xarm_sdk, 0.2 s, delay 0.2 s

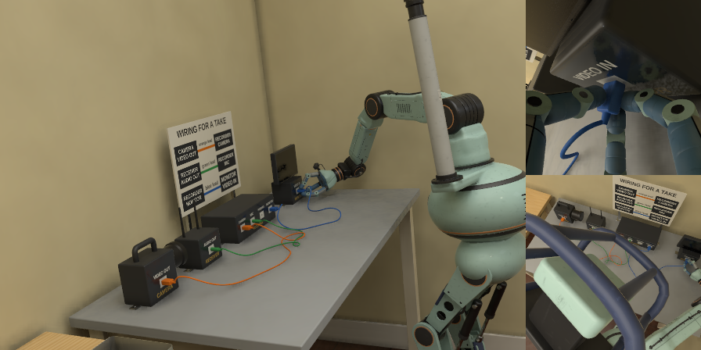R 658 53 44, 42 87 -25, -3 -26 -97, 13, tips 0 -16 143, 7 11 146, -11 9 146. Base. Camera -947 1654 587, 74 -64 -20, -67 -73 -12
arm.set_servo_cartesian([658.2, 53.3, 43.5, -104.2, -4.5, -24.4])
arm.set_gripper_position(76)
arm.move_thumb(0.0, -15.8, 142.8)
arm.move_index(6.9, 10.9, 145.7)
arm.move_middle(-10.8, 9.4, 146.1)
base.move(0.0, 0.0, 0.0)

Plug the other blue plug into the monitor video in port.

arm.set_servo_cartesian([657.0, 53.1, 44.2, -104.3, -4.5, -24.4])
arm.set_gripper_position(172)
arm.move_thumb(0.0, -22.2, 145.6)
arm.move_index(17.6, 13.1, 146.9)
arm.move_middle(-18.5, 12.0, 146.9)
base.move(-0.1, 0.0, 0.0)
